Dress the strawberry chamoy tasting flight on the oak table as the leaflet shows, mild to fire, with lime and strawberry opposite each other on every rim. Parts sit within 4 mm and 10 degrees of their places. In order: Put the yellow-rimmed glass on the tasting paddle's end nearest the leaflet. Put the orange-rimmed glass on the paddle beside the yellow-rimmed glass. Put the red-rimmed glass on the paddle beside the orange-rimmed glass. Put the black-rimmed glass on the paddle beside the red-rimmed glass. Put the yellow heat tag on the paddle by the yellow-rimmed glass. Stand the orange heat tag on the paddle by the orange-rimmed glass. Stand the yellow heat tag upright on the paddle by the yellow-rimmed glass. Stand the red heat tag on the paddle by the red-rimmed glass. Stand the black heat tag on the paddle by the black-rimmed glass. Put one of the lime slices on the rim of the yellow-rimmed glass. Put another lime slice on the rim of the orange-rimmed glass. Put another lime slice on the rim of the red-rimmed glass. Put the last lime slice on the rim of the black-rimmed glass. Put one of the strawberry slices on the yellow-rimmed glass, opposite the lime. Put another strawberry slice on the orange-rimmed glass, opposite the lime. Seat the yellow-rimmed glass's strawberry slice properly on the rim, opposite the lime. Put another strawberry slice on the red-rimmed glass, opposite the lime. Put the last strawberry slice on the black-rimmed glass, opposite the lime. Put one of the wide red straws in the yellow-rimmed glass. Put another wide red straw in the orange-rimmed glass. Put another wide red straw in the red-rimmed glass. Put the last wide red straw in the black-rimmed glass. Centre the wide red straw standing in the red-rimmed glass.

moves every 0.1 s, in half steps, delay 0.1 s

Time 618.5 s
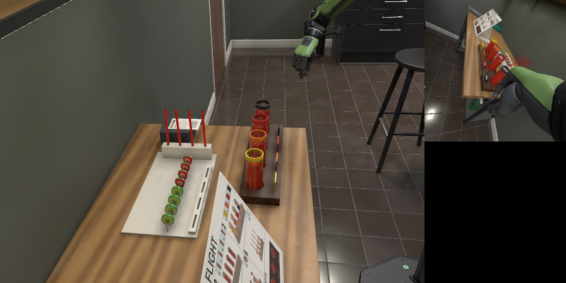C533 R578654597492600496436492423009t515529625i516564625m506544575r490540566e633559583

R493500497500500500500 B529500522
R490502494 B539501526
R492500493 B547501533
B554501540
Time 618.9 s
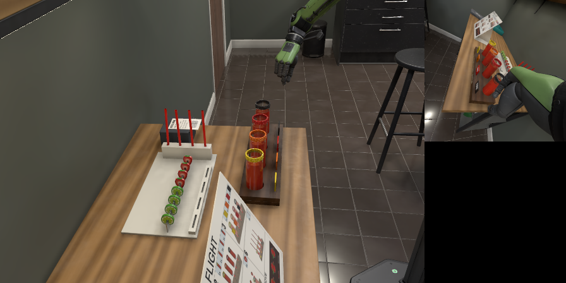C533 R556654582492600495443492418009t515529625i516564625m506544575r490540566e615559574

B560502546
B565502553
B569503557
R498500494 B572503560
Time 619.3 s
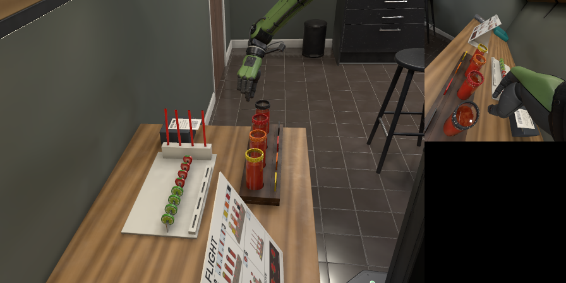C533 R513654545493600494457492410009t515529625i516564625m506544575r490540566e569559545

B573503562
B572503561
B570503561
B567503558
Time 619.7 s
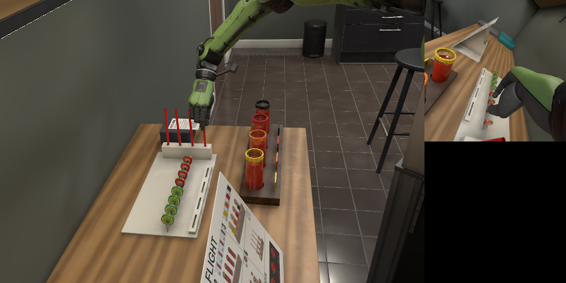C533 R480654505494600493472492404009t515529625i516564625m506544575r490540566e540559519

B563503555
B557502550
B550502543
R504498504 B542501536
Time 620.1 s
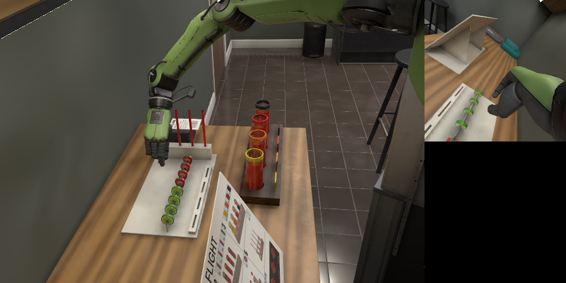C533 R452654458496600493488492401009t515529625i516564625m506544575r490540566e505559477

B533501529
R504498506 B523501521
B514500513
R504498506
